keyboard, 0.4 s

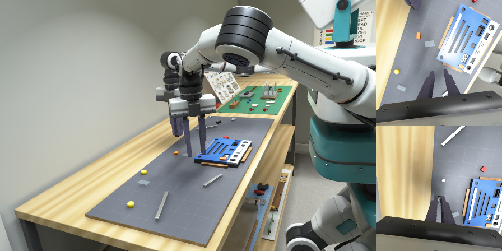R -67 339 994, -1 100 0, 88 1 -48, 11. L -4 338 796, 1 100 0, 99 -1 14, 30. Base. Camera 408, -3 31 95, 100 8 0

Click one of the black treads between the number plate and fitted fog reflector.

R> d90 s32 q1 x11 L> a86 f2 s41 q30
